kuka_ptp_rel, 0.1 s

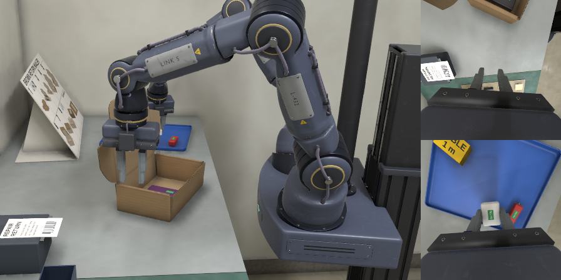R joints 16 38 1 87 -42 47 76, 533 -398 60, 10 -22 -97, -91 -42 0, 39. L joints 7 22 13 96 -27 67 -73, 464 235 180, 0 0 -100, -100 0 0, 31. Torso joints 486. Base. Camera 240 1165 632, 6 -93 -36, -100 -8 4

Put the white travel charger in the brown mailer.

R: PTP_REL {A1 -1.64, A2 -3.89, A3 0.66, A4 4.25, A5 -0.24, A6 0.18, A7 -0.36}
R: GRIP(28.9)
L: GRIP(30.4)
